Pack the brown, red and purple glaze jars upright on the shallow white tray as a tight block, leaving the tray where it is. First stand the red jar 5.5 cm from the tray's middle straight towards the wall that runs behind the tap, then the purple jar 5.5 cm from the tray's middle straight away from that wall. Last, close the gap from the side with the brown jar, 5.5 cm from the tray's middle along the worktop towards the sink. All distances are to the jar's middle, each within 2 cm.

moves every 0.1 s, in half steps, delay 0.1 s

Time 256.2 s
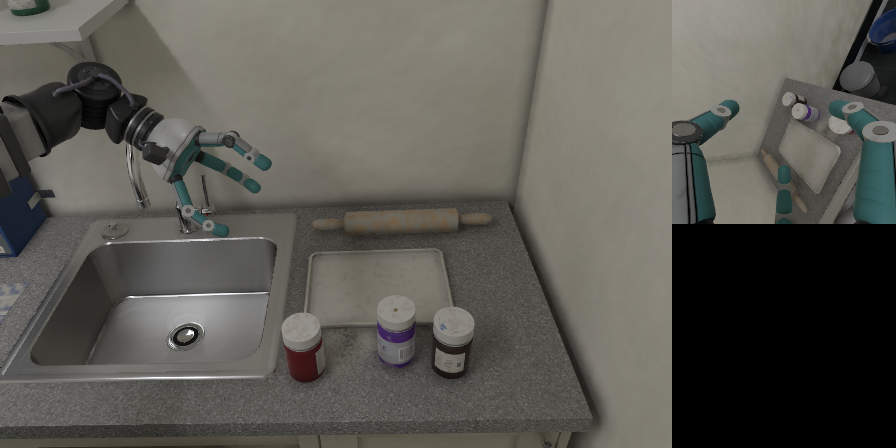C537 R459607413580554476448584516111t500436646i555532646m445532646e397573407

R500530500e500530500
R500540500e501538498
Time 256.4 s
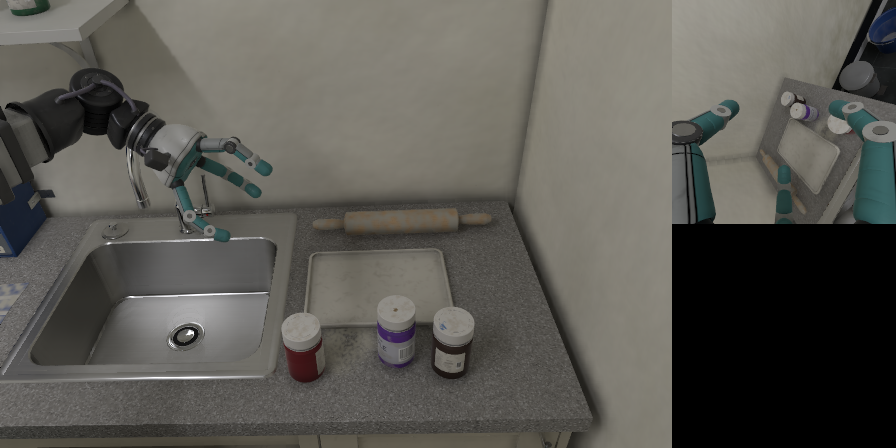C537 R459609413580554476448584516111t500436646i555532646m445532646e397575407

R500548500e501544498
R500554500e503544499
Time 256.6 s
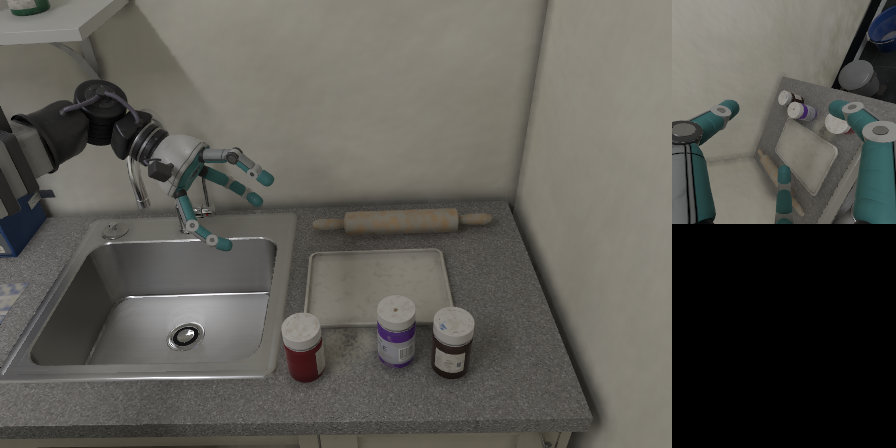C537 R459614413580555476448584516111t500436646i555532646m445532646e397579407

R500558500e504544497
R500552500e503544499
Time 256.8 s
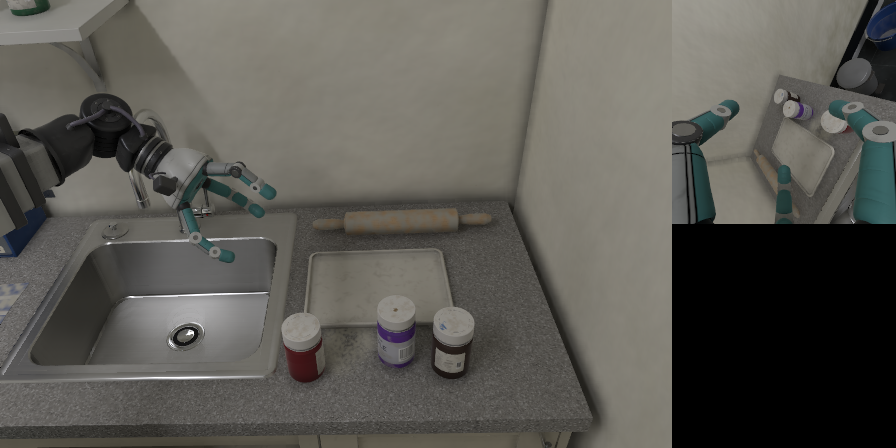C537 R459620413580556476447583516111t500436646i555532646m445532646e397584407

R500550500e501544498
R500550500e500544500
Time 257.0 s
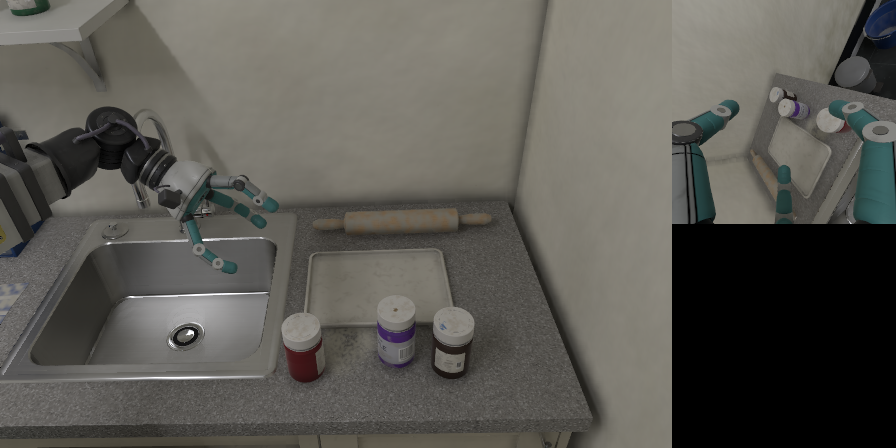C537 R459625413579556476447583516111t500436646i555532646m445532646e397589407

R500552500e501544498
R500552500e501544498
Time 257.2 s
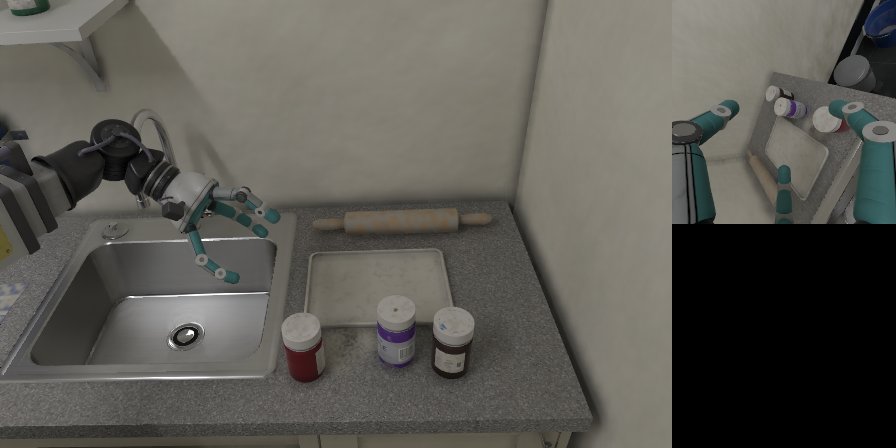C537 R459629413579556476446583516111t500436646i555532646m445532646e397594407

R500550500e500544500
R500550500e500544500
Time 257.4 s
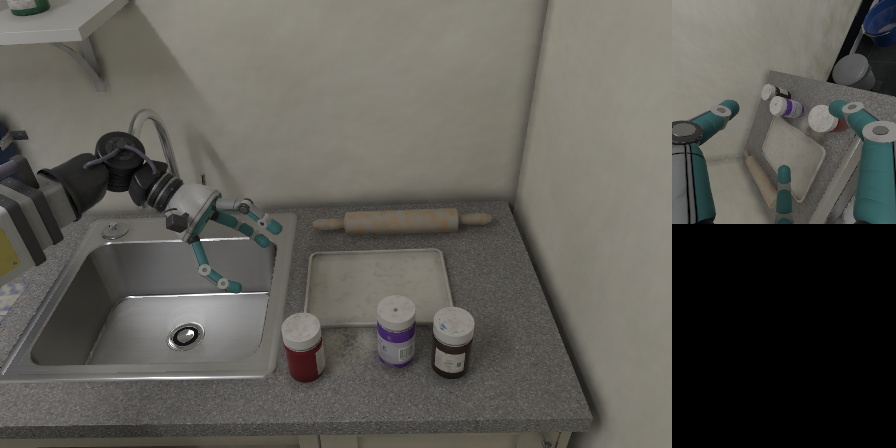C537 R459634413579556476446583516111t500436646i555532646m445532646e397599407

R500550500e500544500
R500550500e500544500
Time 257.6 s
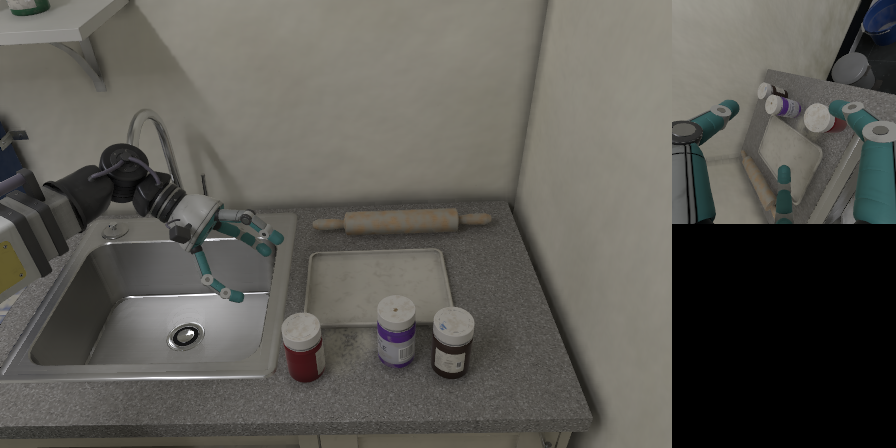C537 R459640413579556476446583516111t500436646i555532646m445532646e397604407

R500550500e500544500
R500550500e500544500
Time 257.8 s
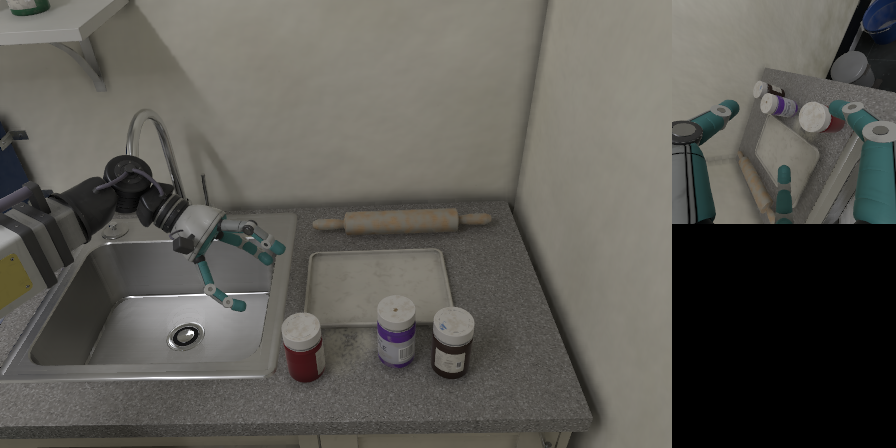C537 R459645413579556476446583516111t500436646i555532646m445532646e397609407

R500550500e500544500
R500550500e500544500
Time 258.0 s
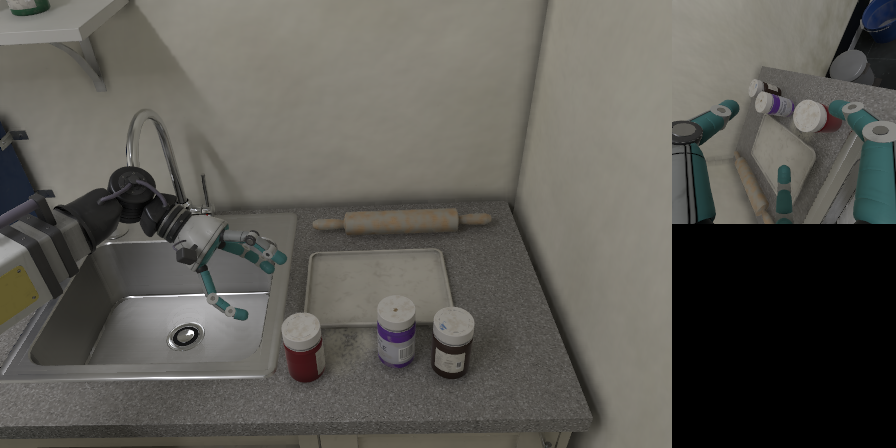C537 R459650413579556476446583516111t500436646i555532646m445532646e397614407

R500552500e500544500
R500550500e500544500
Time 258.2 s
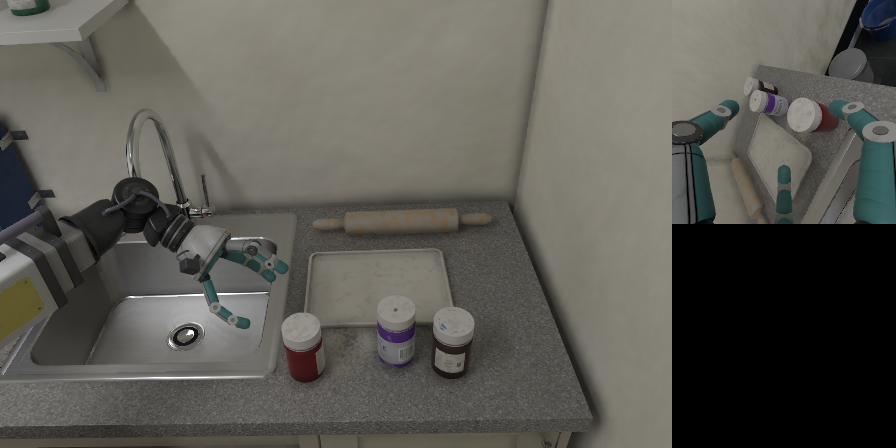C537 R459655413579556476446583516111t500436646i555532646m445532646e397619407

R500550500e500544500
R500550500e500544500
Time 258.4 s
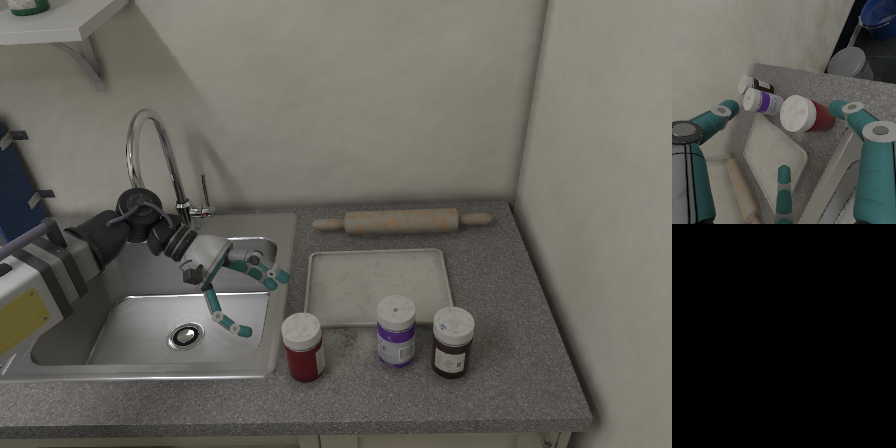C537 R459660413579556476446583516111t500436646i555532646m445532646e397624407

R500550500e500544500
R500548500e498544499
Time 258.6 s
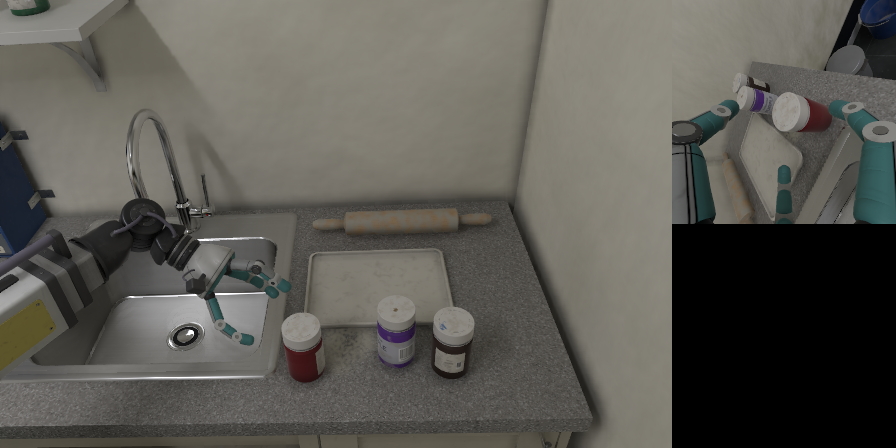C537 R459665413579556476446583516111t500436646i555532646m445532646e397629407

R500542500e497544501
R500534500e496540500
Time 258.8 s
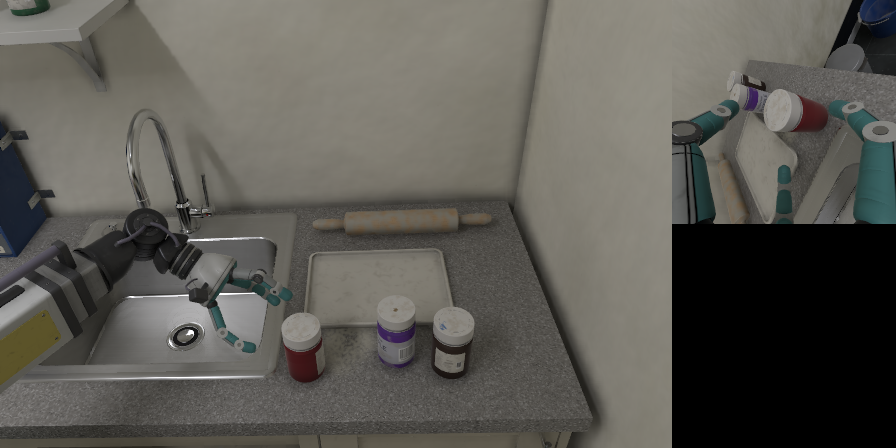C537 R459670413580556476447583516111t500436646i555532646m445532646e397634407

R500524500e497526501
R500512500e498512499
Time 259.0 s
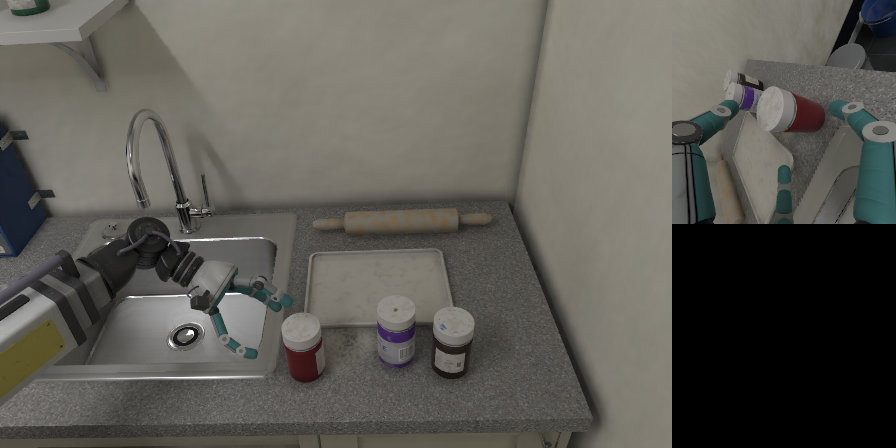C537 R459673413580554476448584516111t500436646i555532646m445532646e397639407

hold
hold
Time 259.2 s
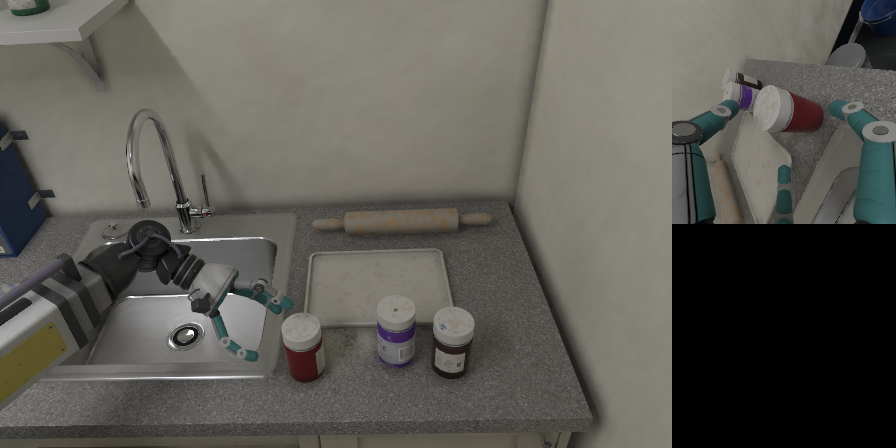C537 R459674413580554476448584516111t500436646i555532646m445532646e397641407

R513504496501500503500
R530508491502500505500
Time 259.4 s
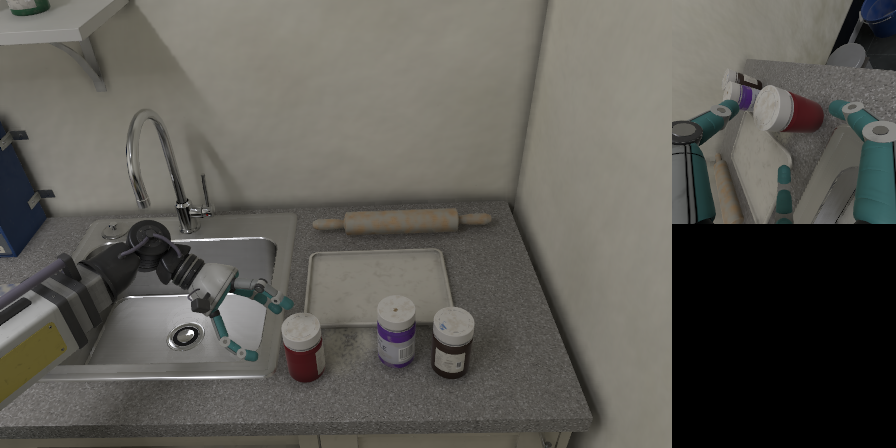C537 R459674413580555476448584516111t500436646i555532646m445532646e397640407

R543510486502500505500
R548512484501500507500
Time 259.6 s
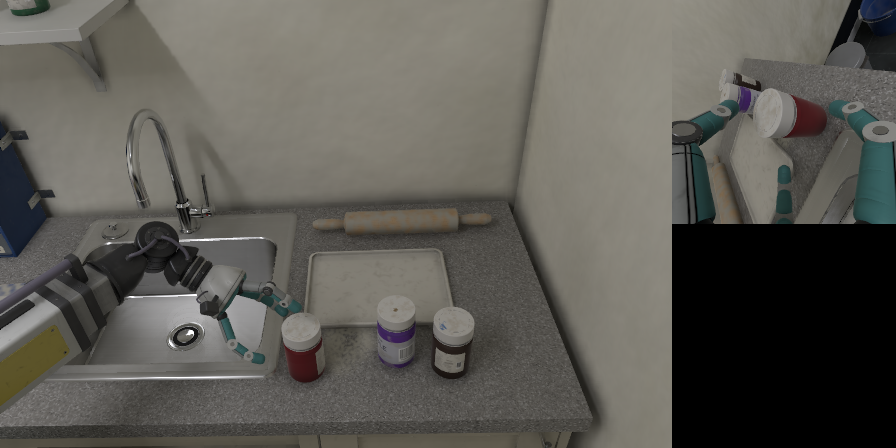C537 R463675412579556476446583516111t500436646i555532646m445532646e400640406

R548510486502500505500
R542508488502500505500
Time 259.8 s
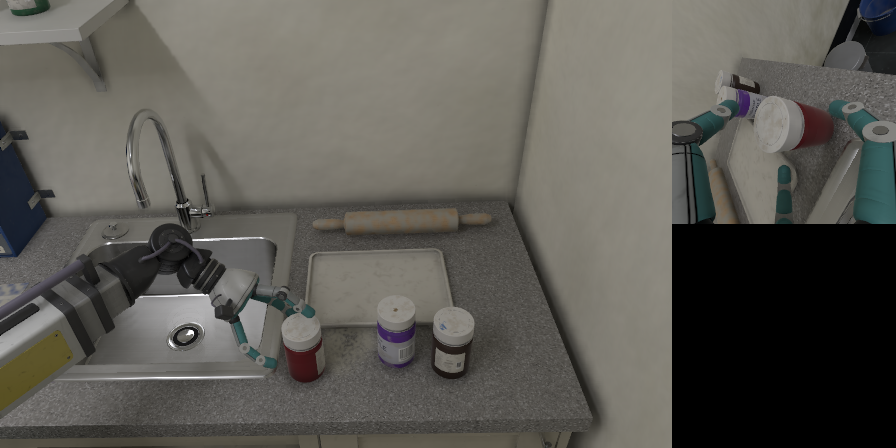C537 R469677411577559476444581517111t500436646i555532646m445532646e405640405

R530506491
R520504492501500503500
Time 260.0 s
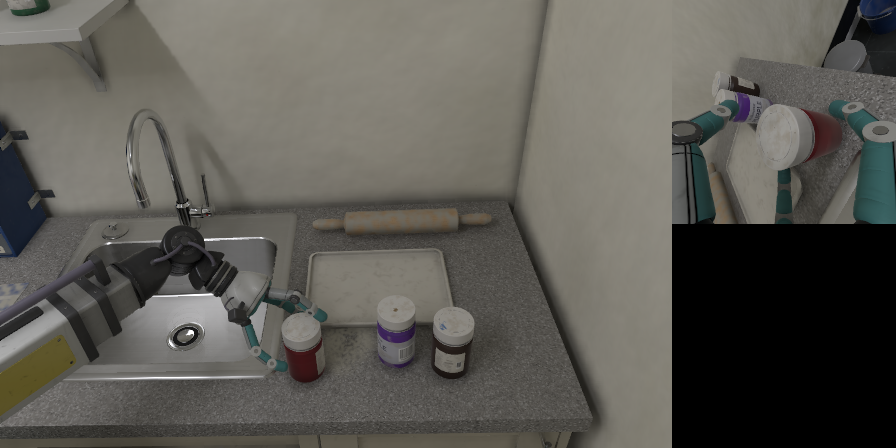C537 R473677409576560477442580517111t500436646i555532646m445532646e409640405

R511502497
hold
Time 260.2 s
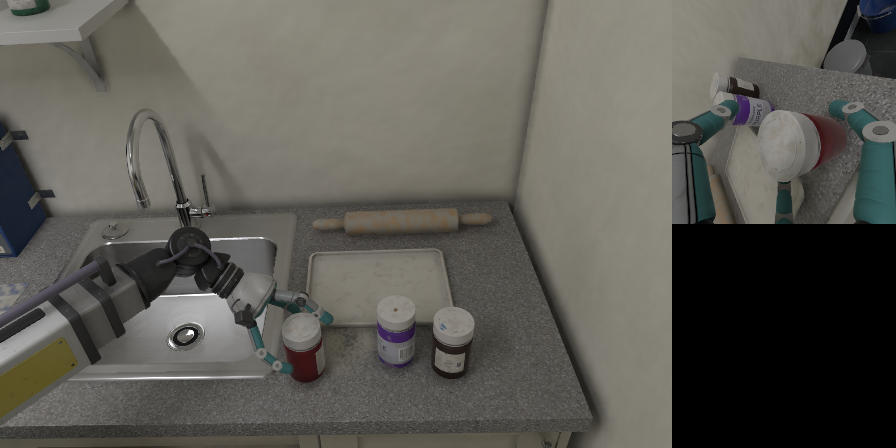C537 R475678409576561477442579518111t500436646i555532646m445532646e412640404

R500500500
hold
Ri491494500m509494500
Ri485491501m515491501
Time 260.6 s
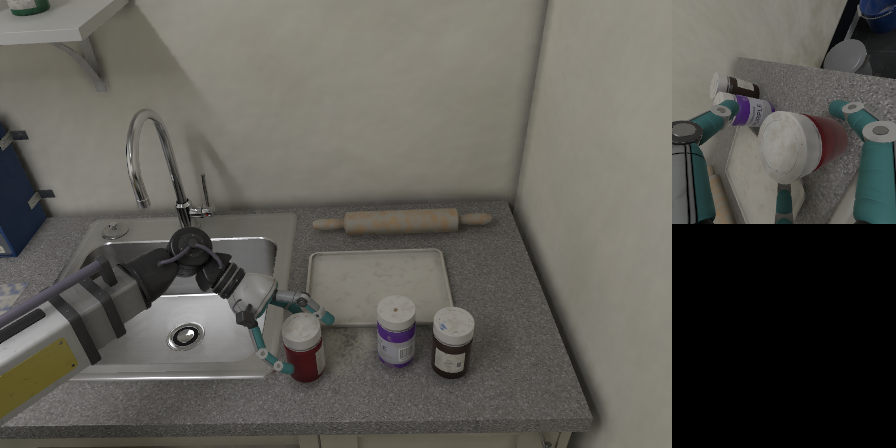C537 R475678409576561477442579517111t500436646i555532646m445532646e412640404

Ri485491500m515491500
Ri487493500m513493500
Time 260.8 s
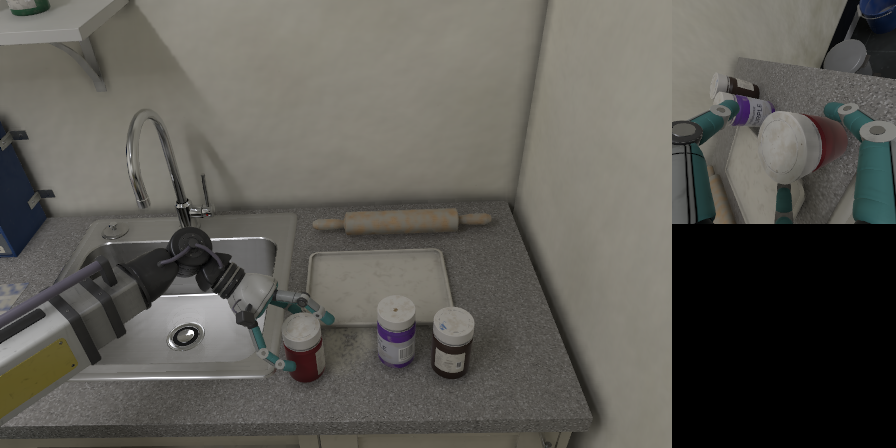C537 R475678409576561477442579517099t500437646i547527647m453527647e412640404

Ri490494500m510494500
Ri490494499m510494499
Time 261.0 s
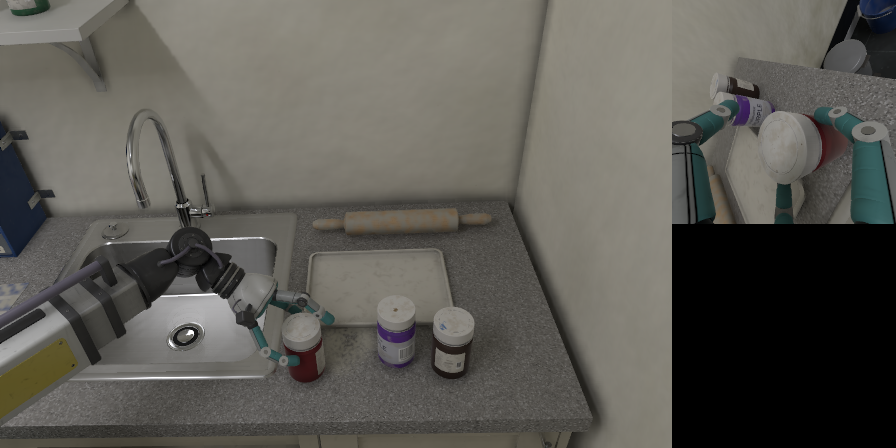C537 R475678409576561477442579517087t500436646i540523647m460523647e412640404

Ri487493498m513493498
Ri488495498m512495498
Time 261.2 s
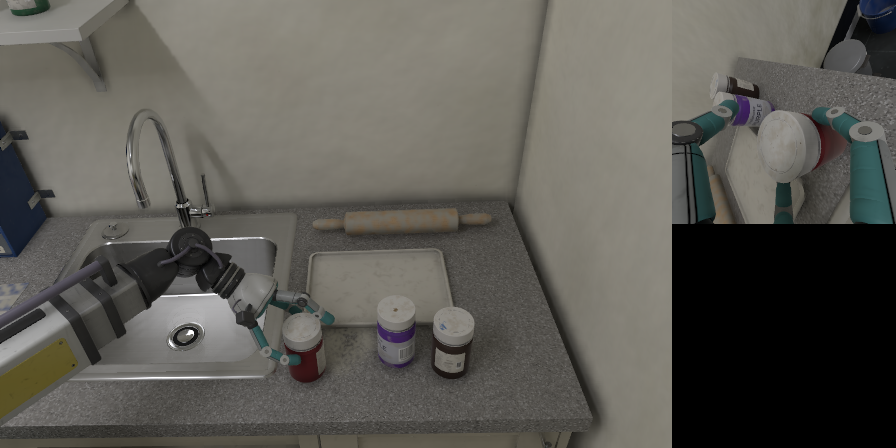C537 R475678409576561477442579517086t500436646i539521647m461521647e412640404

hold
hold
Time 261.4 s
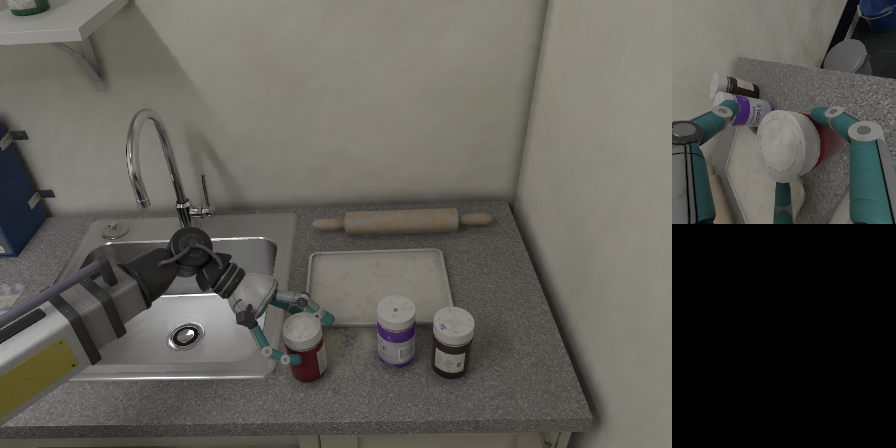C537 R475678409576561477442579517085t500436646i539520647m461520647e412640404

R499490502498498495500
R499480506497498487500
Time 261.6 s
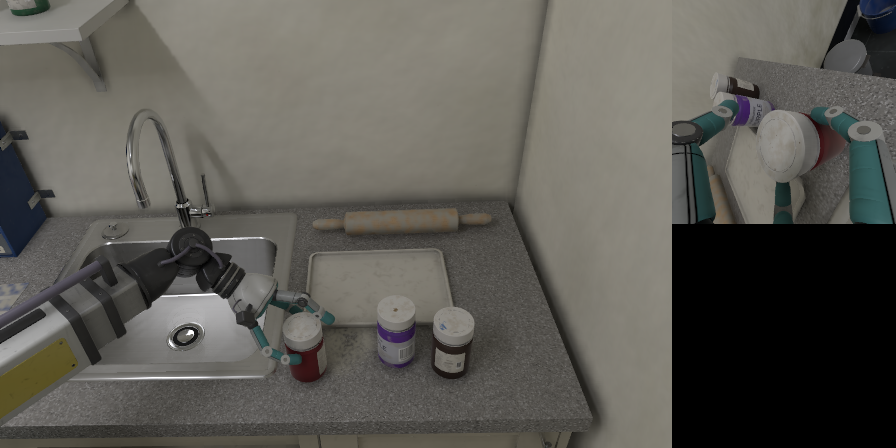C537 R475678409576561477442579517085t500436646i539520647m462520647e412640404

R503472520497496485500
R512468538495494484500
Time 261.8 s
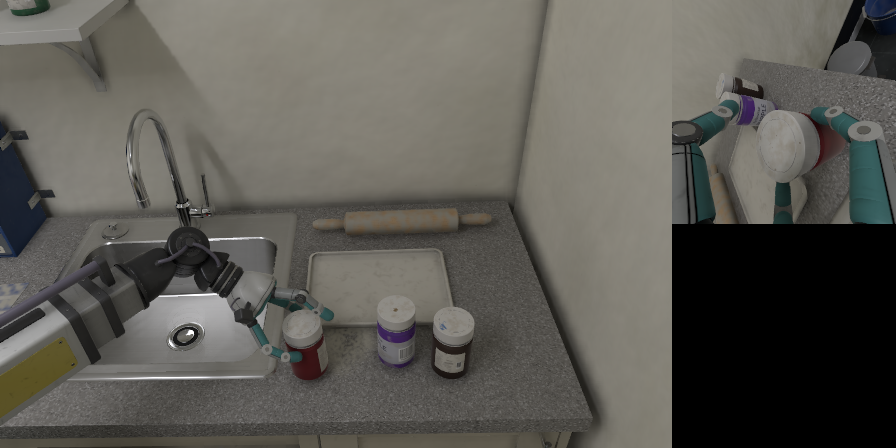C537 R475676409579557477445582516085t500436646i539520647m462520647e411640404

R526472558494490486500
R538478576497486489500
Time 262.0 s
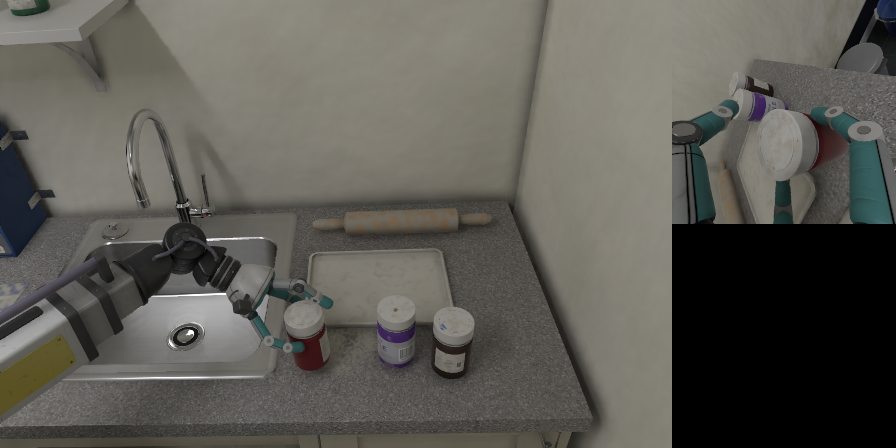C537 R476672413583552478450586513085t500436646i539520647m462520647e410640407

R544484585499482493500
R546490589500482496500
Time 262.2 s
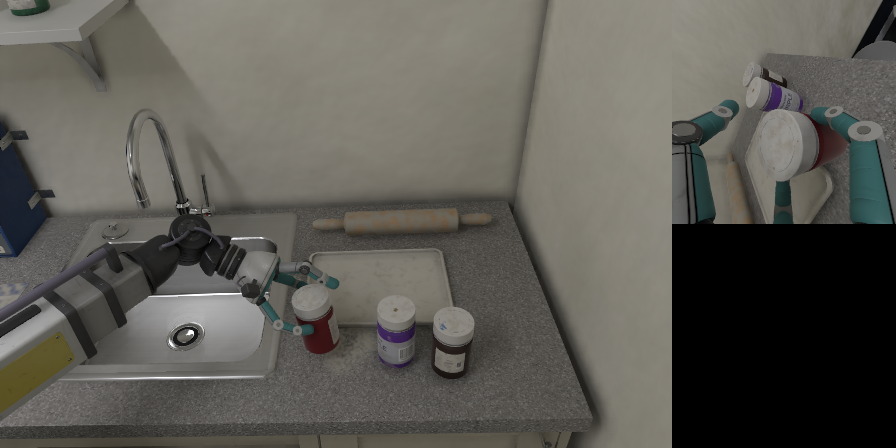C537 R479670419585548480453587510085t500436646i539520647m462520647e413640413

R546496589501482498500
R548502590500480500500
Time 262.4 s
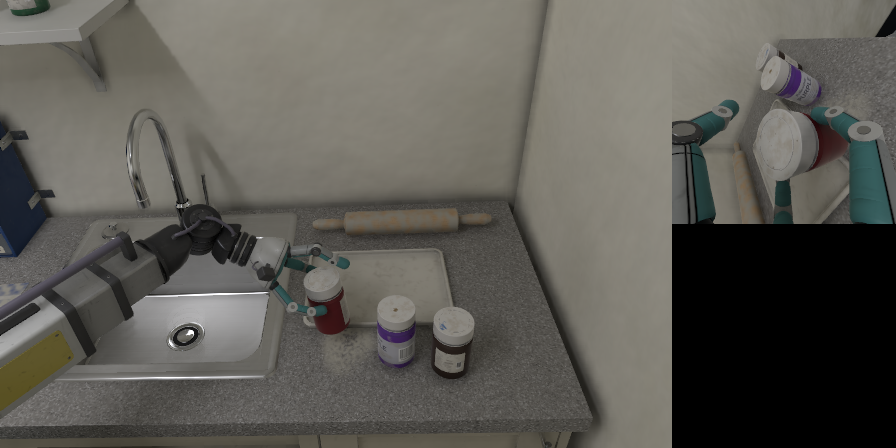C537 R484669429587547486454588507085t500436646i539520647m462520647e417640419

R548502590500480500500
R549504588502482501500
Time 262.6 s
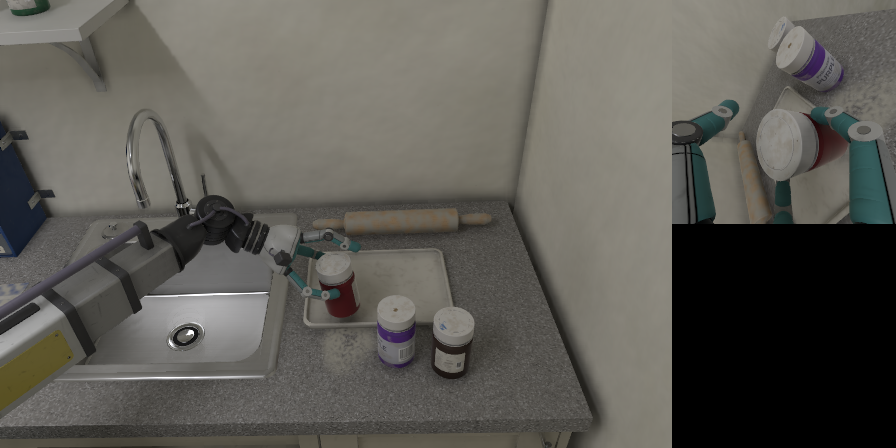C537 R490669442588547493453588503085t500436646i539520647m462520647e421640425

R547504587501482503500
R545504586501482503500
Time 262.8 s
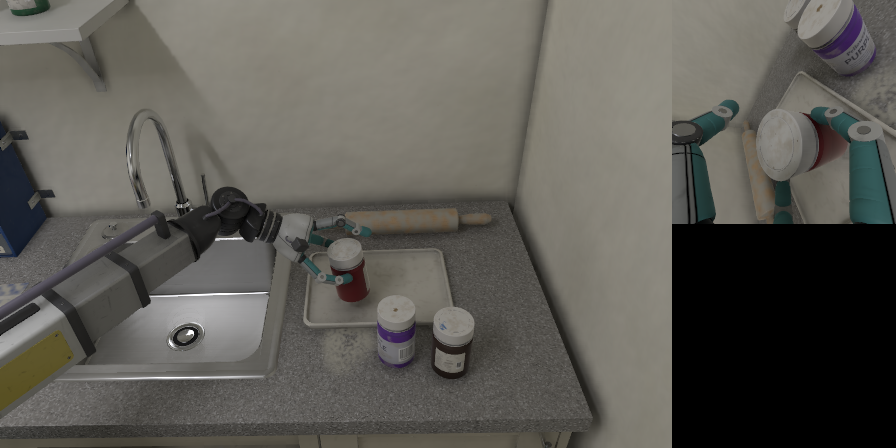C537 R496669452588547499453588500085t500436646i539520647m462520647e427640432

R541504577501484503500
R537506564501486503500
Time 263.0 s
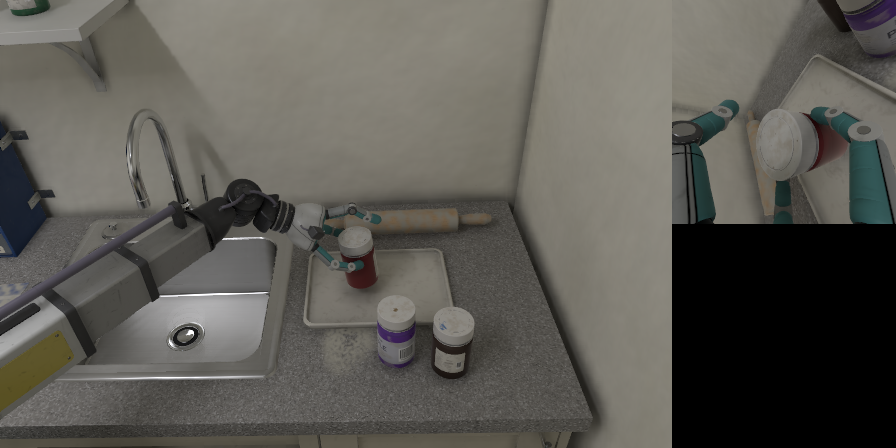C537 R501670461587548505452588497085t500436646i539520647m462520647e432640438

R526506545499490502500
R516504531499494502500
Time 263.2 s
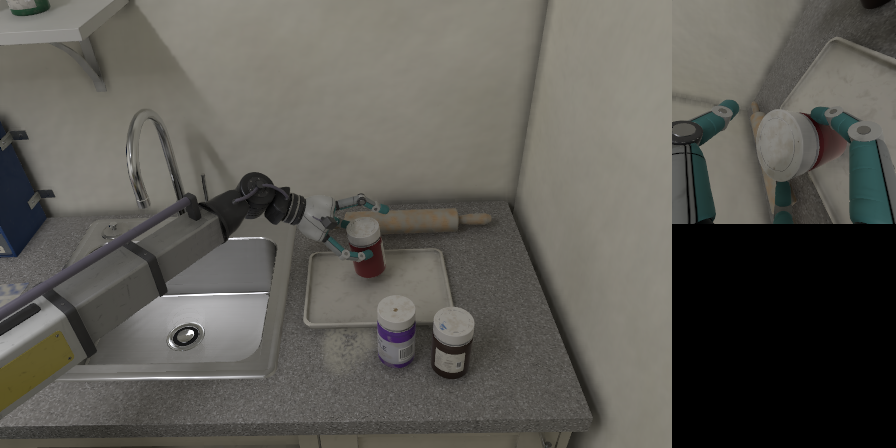C537 R505671469586549510451587495085t500436646i539520647m462520647e437640443

R505502516501496503500
hold
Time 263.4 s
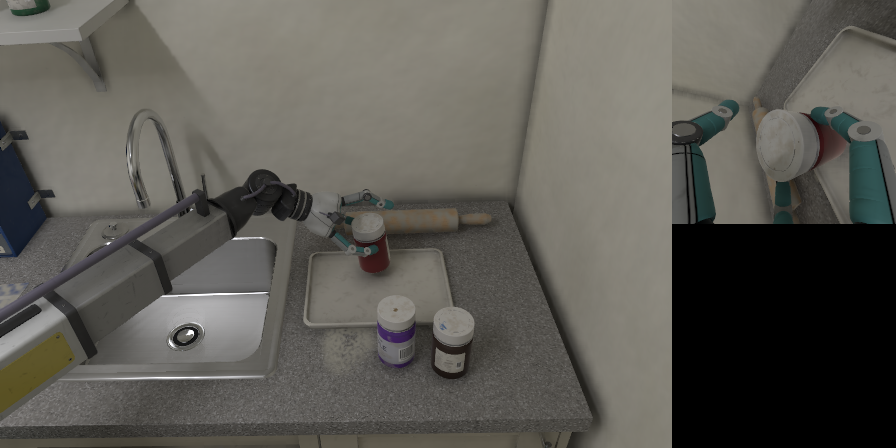C537 R507671473586550512451587493085t500436646i539520647m462520647e439641445

hold
hold
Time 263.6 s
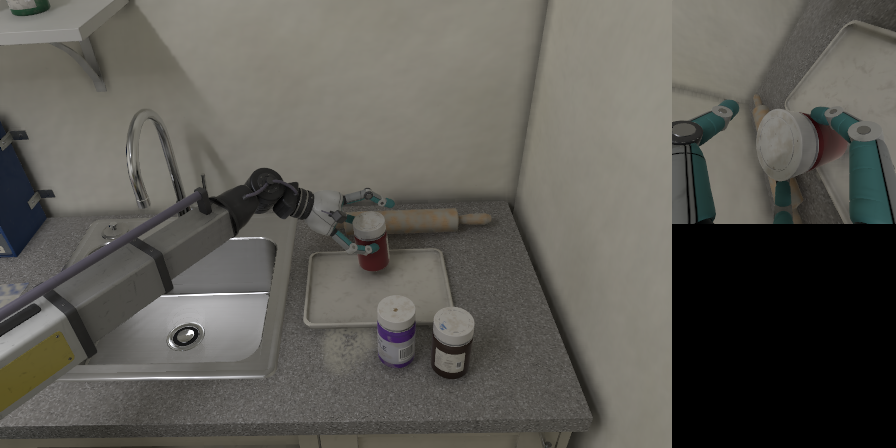C537 R507671473585551512450586493085t500436646i539520647m462520647e440640446

R508512502499500506500
R515522501498500513500
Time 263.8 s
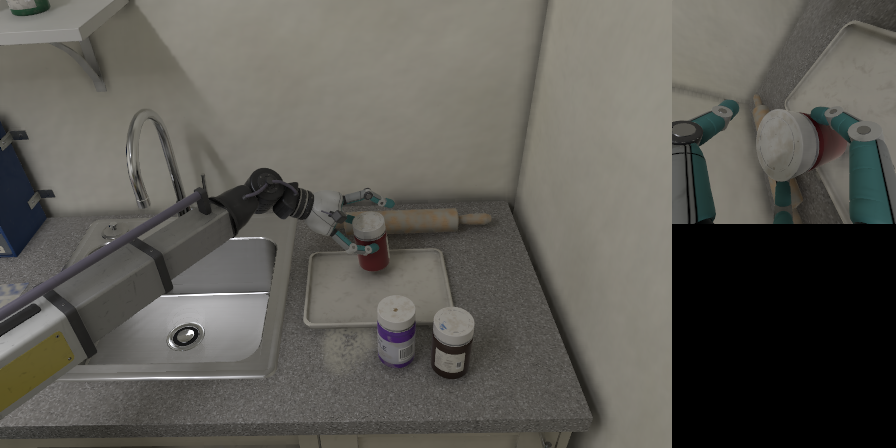C537 R507671473585551513450586493085t500436646i539520647m462520647e440640445

R514524503498500513500
R506520501499500511500
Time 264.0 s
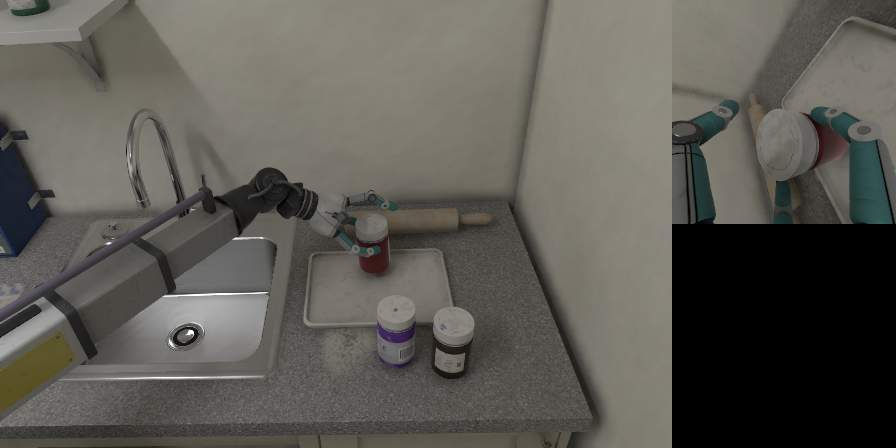C537 R508674474583555512446584492085t500436646i539520647m462520647e442640446

R502512501499500506500
hold
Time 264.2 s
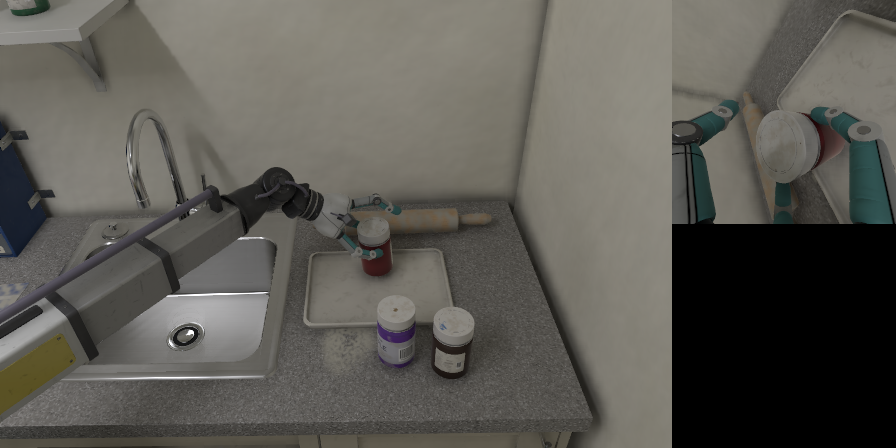C537 R509676474581558512443581492085t500436646i539520647m462520647e445640447

hold
hold
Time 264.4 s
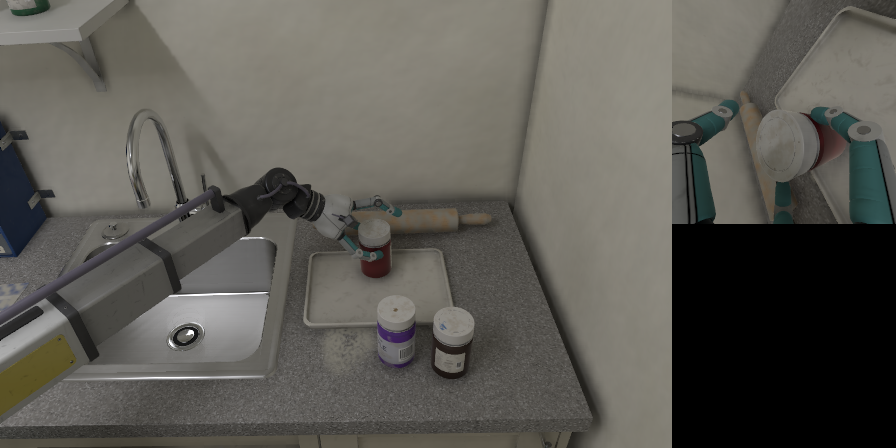C537 R509677474580559512442581491085t500436646i539520647m462520647e445640447

Ri515508500m485508500
hold
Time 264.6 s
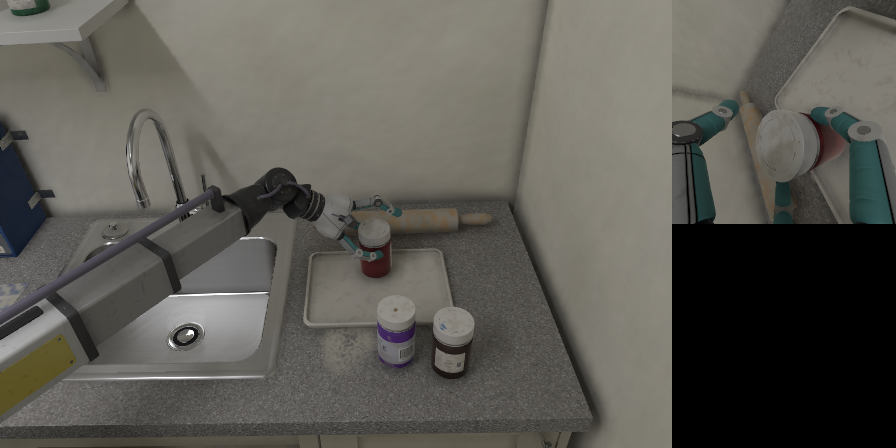C537 R509677474580559512442581491085t500436646i539520647m462520647e445640447

Ri515508499m485508499
Ri511508498m488508498
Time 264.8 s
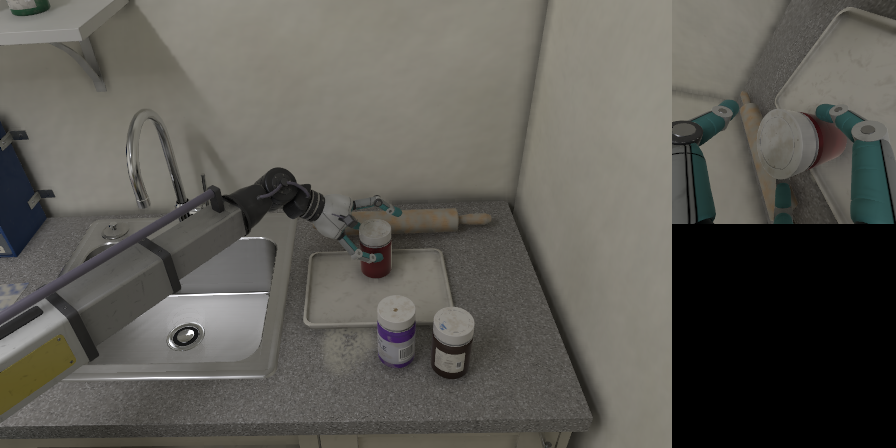C537 R509677474580559512442581491098t500436646i548525648m452525648e445640447

Ri505505499m495505499
Ri501502500m499502500
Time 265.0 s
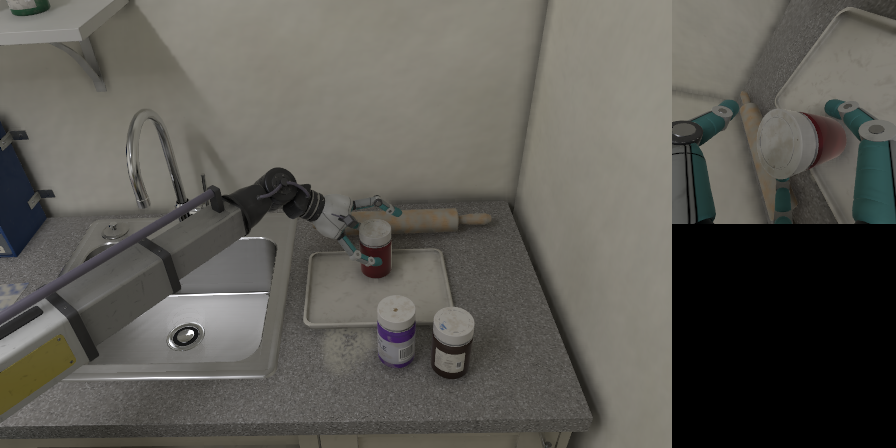C537 R509677474580559512442581491109t500436646i554529647m445529647e445640447

Rm502500500
hold
Ri499500500
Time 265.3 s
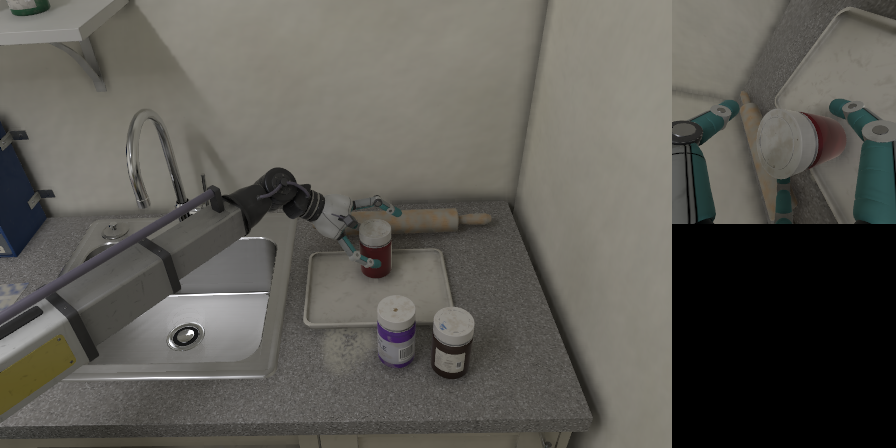C537 R509677474580559512442581491111t500437646i556531647m445532647e445640447

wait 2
R482496495501500498500
R463492488500500496500
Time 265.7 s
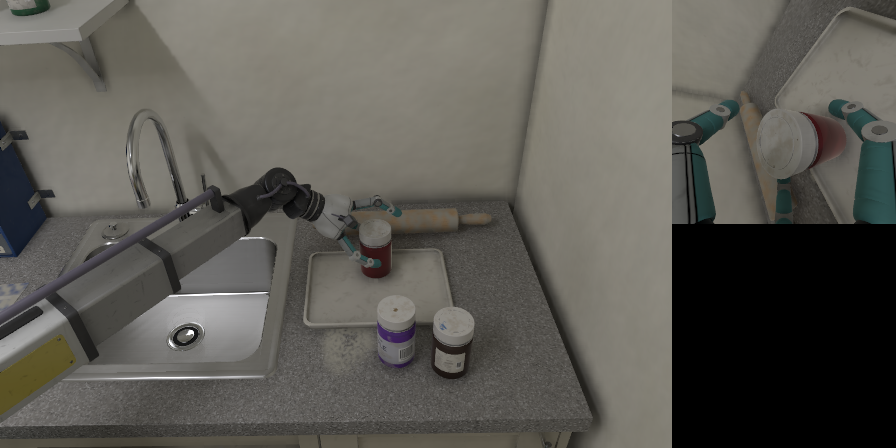C537 R509677474580559512442581491111t500437646i555532647m445532647e445640447

R448490471501498494500
R446490452501496494500
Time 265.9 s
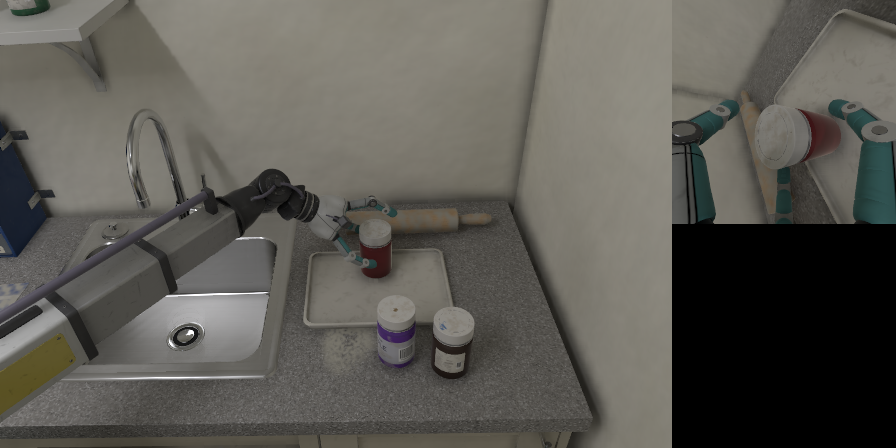C537 R506676473581558512443582492111t500437646i555532647m445532647e441640445

R457490426501496494500
R473492408500498496500
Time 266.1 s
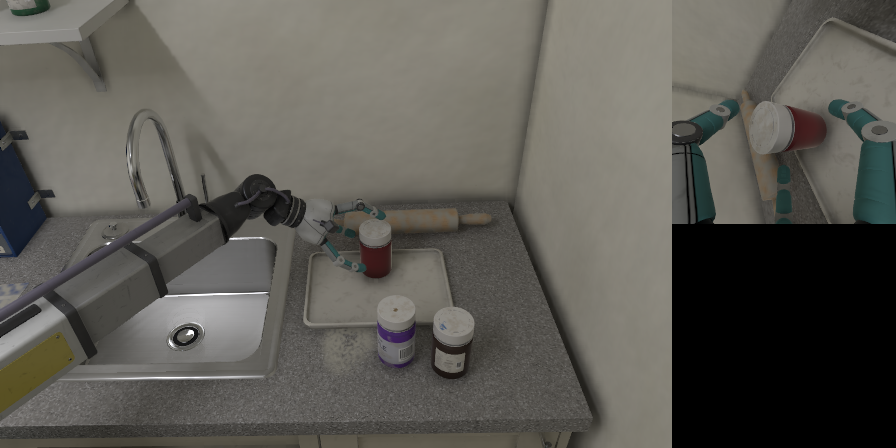C537 R500675468582556513445583491111t500437646i555532647m445532647e435640439

R489494400500498496500
R497494397502496496500
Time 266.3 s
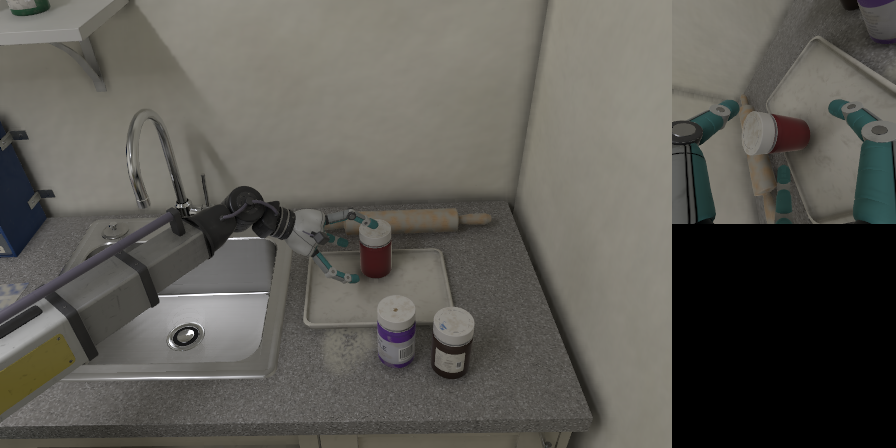C537 R497674458583554514447584491111t500437646i555532647m445532647e431640429

R502496395
R504496396499498497500
